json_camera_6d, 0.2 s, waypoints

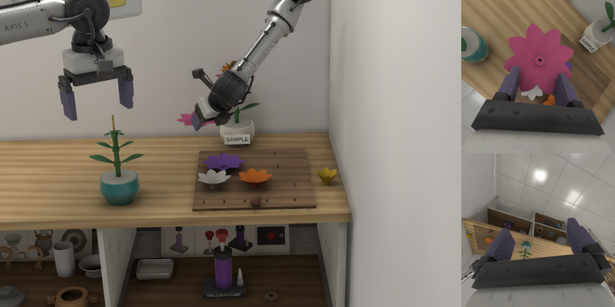R -233 -85 1336, 3 92 39, -86 23 -46, 94. L -64 -91 2064, -36 43 83, 84 -24 49, 61. Base. Camera 927, -3 -92 -39
{"right": {"position": [-0.233, -0.085, 1.336], "rotation": [0.516, 0.317, -0.795, -0.856, 0.228, -0.465], "gripper": 0.094}, "left": {"position": [-0.064, -0.091, 2.064], "rotation": [-0.412, -0.869, 0.273, 0.837, -0.243, 0.490], "gripper": 0.061}, "base": [0.000, 0.000, 0.000]}

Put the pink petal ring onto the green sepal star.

{"right": {"position": [-0.233, -0.085, 1.336], "rotation": [0.516, 0.317, -0.796, -0.856, 0.227, -0.465], "gripper": 0.094}, "left": {"position": [-0.112, -0.107, 2.039], "rotation": [-0.435, -0.863, 0.259, 0.812, -0.252, 0.526], "gripper": 0.054}, "base": [0.000, 0.000, 0.000]}
